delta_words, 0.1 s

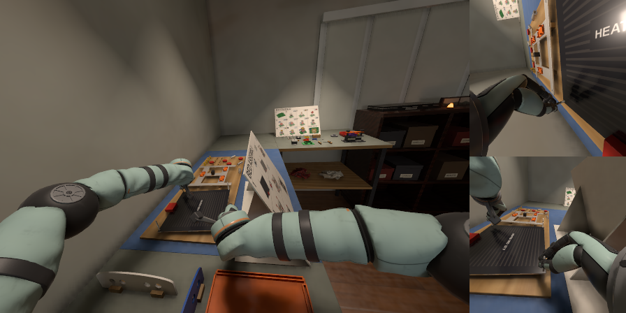R -77 353 379, -53 75 39, 47 -12 87, 0, tips 13 35 104, 19 43 105, 3 44 105. L -264 355 605, -63 72 28, -41 0 -91, 0, tips 13 -34 105, 17 -44 105, 3 -42 104. Base. Head 15 2. Camera 414, -3 35 93, 100 8 0

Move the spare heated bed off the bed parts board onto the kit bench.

R up 2 tipaway 0t500510497i499493497m500498499 L up 2 away 1 tipaway 0t501489495i500508497m500502499 E500500
